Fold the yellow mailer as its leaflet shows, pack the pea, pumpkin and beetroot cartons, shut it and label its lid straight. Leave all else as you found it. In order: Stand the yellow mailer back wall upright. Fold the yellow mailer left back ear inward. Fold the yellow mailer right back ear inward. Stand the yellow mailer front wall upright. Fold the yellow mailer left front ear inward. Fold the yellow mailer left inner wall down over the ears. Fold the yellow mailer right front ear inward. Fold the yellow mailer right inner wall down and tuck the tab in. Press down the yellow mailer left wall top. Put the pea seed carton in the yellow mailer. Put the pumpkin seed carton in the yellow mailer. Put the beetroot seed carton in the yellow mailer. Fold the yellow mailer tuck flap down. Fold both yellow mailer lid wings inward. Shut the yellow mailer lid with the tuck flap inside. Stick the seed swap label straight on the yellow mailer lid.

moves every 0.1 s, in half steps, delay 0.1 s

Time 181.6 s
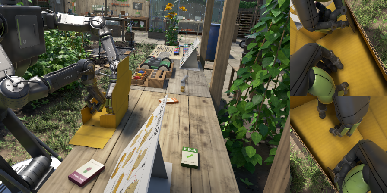C521 R444616489461591491589540520000t521544580i517548625m506543574r490540566l478538560e393572430 L463623513499600501504499600029t516474624i521431625m504429625r487428622l473425609e436525583

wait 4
R509496492501500499500i500499500
R526492475502500496500
R534484460504502493500
R527478450510502490500
R516466447512502489500
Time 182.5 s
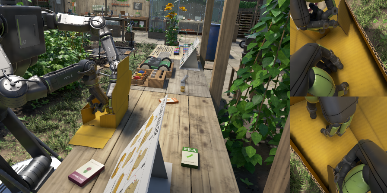C521 R448615484463593493590538520000t521544580i517547624m506543574r490540566l478538560e392570427 L463623513499600501504499600029t516474624i521431625m504429625r487428622l473425609e436525583

R506452451509502492500
R500444456507500493500e481470457
R491442462505498490500
R484448466503494483500
R477464470504488475500
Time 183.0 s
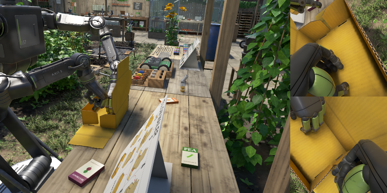C521 R450601470473596500594526523000t521544580i517546624m506543574r490540566l478538560e383563413 L463623513499600501504499600029t516474624i521431625m504429625r487428622l473425609e436525583

R475474471505484468500
R475476471507484466500
R479480478505488473500
hold
hold
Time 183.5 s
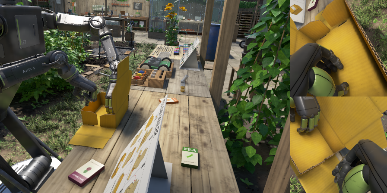C521 R445595463498600503594501535000t521544580i517546624m506543574r490540566l478538560e368558402 L463623513500600501504499600029t516474624i521431625m504429625r487428622l473425609e436525583

R503500503
hold
Rt500500502i499504501m500500501
Rt499499517i498519505m499501512r500499505l500500501
Rt497482538i499533505m498512533r499500525l501498514
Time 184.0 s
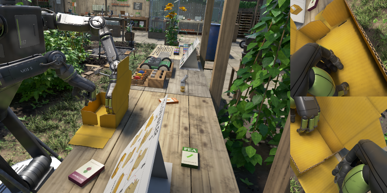C521 R445595463499600503594500535000t521544585i517551625m506543578r490540567l478538560e368558402 L463623513500600501504499600029t516474624i521431625m504429625r487428622l473425609e436525582

Rt495454540i501548500m498542546r497527550l499510538
Rt495449525i502540497m498554537r497554549l494543546
Rt497462506i502523496m499544516r498563527l493563527
Rt499483498i504514496m500523501r500536506l496553503
Rt500494498m500513499r501516498l500523495
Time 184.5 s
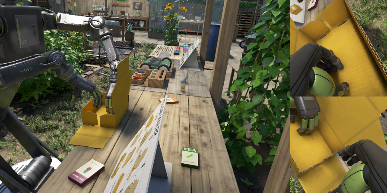C521 R445595463499600503594500535095t515491624i519601625m503599625r487599623l472594607e368558402 L463623513499600501504499600029t516474624i521431625m504429625r487428622l473425609e436525582

Rt500497499r500508499l501508497
hold
Rl499504498
hold
Rt500502501i500499501m501498500r500499500l499500500
R499502496506492497500t500517502i500483502m501487501r500488500l500491504
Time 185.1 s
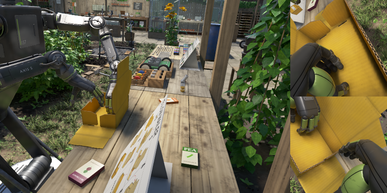C521 R445595463499600503594500535096t515488623i521606624m504607625r487607622l472604602e368558402 L463623513499600501504499600029t516474624i521431625m504429625r487428622l473425609e436525582

R496506487514482492500m500487500l501492504
R495510480519476491500t500513500i500488500m500488500r500489500
R495510480521474491500t500509499i500492499m500488500r500489500l501491503
R496510481523476489500t500511499i500490499m500488500r500489500l500481503
R498510480522476488500t500514500i500488500m500488500r500489500l500487502
